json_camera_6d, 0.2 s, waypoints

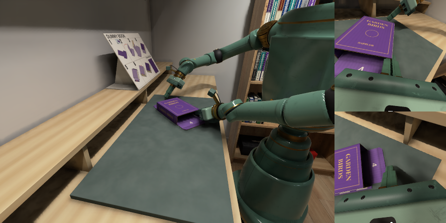R -5 -94 941, -55 83 5, -49 -37 79, 0. L 148 4 762, -46 2 89, 86 -22 45, 2. Base. Camera 384, -1 -90 -44
{"right": {"position": [-0.005, -0.094, 0.941], "rotation": [-0.673, -0.413, -0.613, -0.489, -0.373, 0.788], "gripper": 0.000}, "left": {"position": [0.148, 0.004, 0.762], "rotation": [-0.207, -0.975, -0.081, 0.863, -0.221, 0.455], "gripper": 0.002}, "base": [0.000, 0.000, 0.000]}

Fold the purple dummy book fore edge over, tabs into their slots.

{"right": {"position": [-0.002, -0.094, 0.944], "rotation": [-0.682, -0.414, -0.602, -0.475, -0.375, 0.796], "gripper": 0.000}, "left": {"position": [0.147, 0.006, 0.762], "rotation": [-0.211, -0.976, -0.063, 0.872, -0.217, 0.439], "gripper": 0.000}, "base": [0.000, 0.000, 0.000]}
